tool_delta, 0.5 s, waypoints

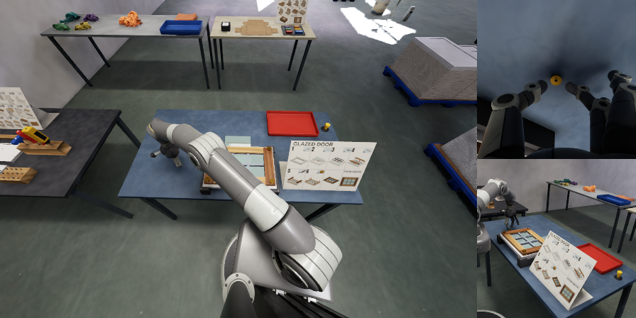R -376 829 523, -1 100 0, -53 0 85, 33, tips 0 -30 176, 30 102 173, 0 27 178, -30 102 173. Base. Head 11 57. Camera 1680, 0 84 54, 100 0 0

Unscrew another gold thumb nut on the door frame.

R461457412500500509507t500496500i500522485m500504500r500520487 E500500
